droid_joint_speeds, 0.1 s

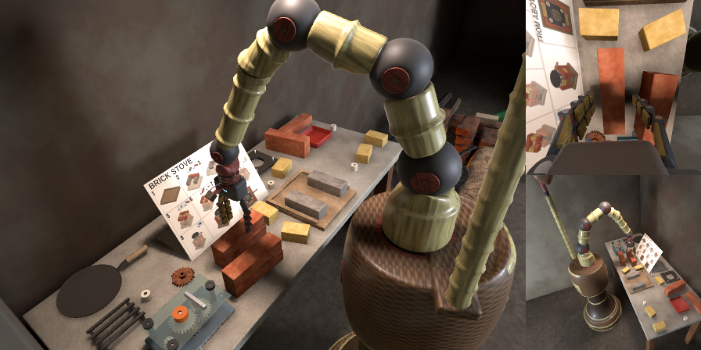R joints 14 22 37 94 0 27 102, 540 -125 123, 0 0 -100, -90 44 0, 78. Torso joints 253. Base. Camera 207 700 949, 22 -78 -59, -97 -21 -9

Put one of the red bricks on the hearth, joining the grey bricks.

[-0.01, 0.17, 0.07, -0.09, 0.00, -0.15, 0.01, 0.41, 0.000, 0.000, 0.000, 0.00]
